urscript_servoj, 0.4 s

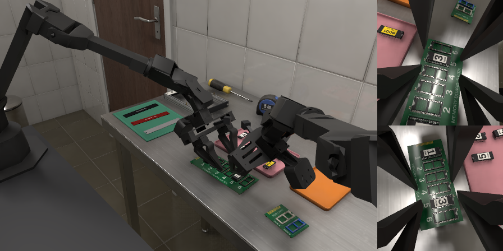R joints 44 33 79 25 46 119, 433 -28 46, 9 50 -86, 99 0 10, 47. L joints 41 35 81 45 44 104, 430 14 33, 0 -65 -76, -100 -1 1, 51. Camera -28 -350 473, 59 63 -51, 73 -68 0
servoj([0.7657, 0.5688, 1.3734, 0.4294, 0.8006, 2.0707]) # right
rq_move(73) # right
servoj([0.7166, 0.6178, 1.4100, 0.7877, 0.7700, 1.8109]) # left
rq_move(58) # left

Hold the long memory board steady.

servoj([0.7623, 0.5770, 1.3668, 0.4422, 0.8086, 2.0571]) # right
rq_move(71) # right
servoj([0.7165, 0.6196, 1.4116, 0.7907, 0.7672, 1.8068]) # left
